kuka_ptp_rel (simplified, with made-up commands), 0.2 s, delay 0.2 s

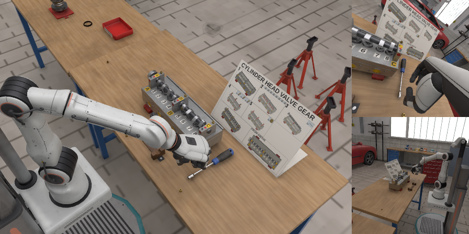R joints 44 -9 124 12 36 -41, 457 -298 106, 1 0 -100, 89 -46 0, 6, tips 24 47 154, 25 87 156, 9 62 105, -14 57 94, -31 55 85. Torso joints 377. Base. Camera -43 -783 1178, 43 49 -76, 75 -66 0

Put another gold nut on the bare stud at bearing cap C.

PTP_REL {A1 4.23, A2 0.09, A3 4.84, A4 8.51, A5 -4.36, A6 -8.13}
GRIP(6.0)
